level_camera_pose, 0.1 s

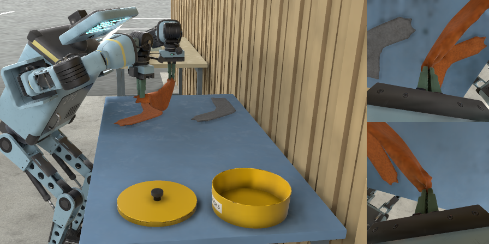R -158 458 1567, -1 100 -1, 64 0 -77, 3. L -48 458 1870, 0 100 0, -98 0 -18, 4. Base. Camera 642, 0 34 94, 100 -1 0
R460614642499600499564500423003 L488615717500600500402500482004 B500500500

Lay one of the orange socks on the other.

R460615641499600500564501423002 L488615717500600500402500482000 B494509502
